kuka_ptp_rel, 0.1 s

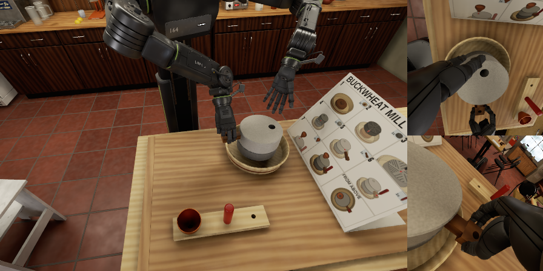R joints 93 14 -127 103 46 -70 128, 505 -40 120, 2 4 -100, 95 -32 0, 28, tips 12 18 104, 21 58 105, 6 58 105, -9 36 47, -18 35 43. L joints 74 58 -89 108 89 -45 161, 527 125 228, 41 -87 -28, 12 -25 96, 40, tips 58 -74 73, 29 -122 79, 5 -131 83, -19 -123 80, -41 -103 70. Torso joints 834. Base. Camera 894 -333 633, -62 31 -73, 47 88 -2

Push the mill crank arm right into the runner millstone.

R: GRIP(12.8)
R: SET_thumb({thumb_x -1.7, thumb_y -15.8, thumb_z 9.9})
R: SET_index({index_x 0.7, index_y 8.4, index_z 3.9})
R: SET_middle({middle_x 0.0, middle_y 7.7, middle_z 4.1})
L: GRIP(39.7)
